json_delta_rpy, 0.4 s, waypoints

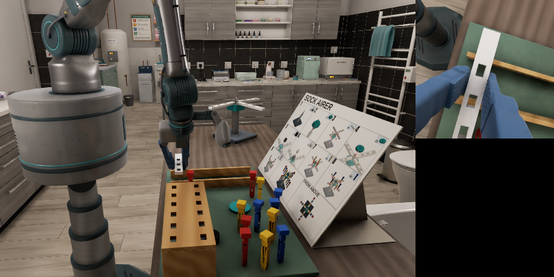R 276 -310 71, 12 32 -94, 93 -36 0, 21. Base. Camera -20 -1060 413, 43 85 -31, 89 -46 -1

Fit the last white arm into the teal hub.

{"arm": {"position": {"x": 44.2, "y": 49.0, "z": 27.4}, "rotation": {"roll": -9.1, "pitch": -5.1, "yaw": 24.6}, "grip": 0.00}}
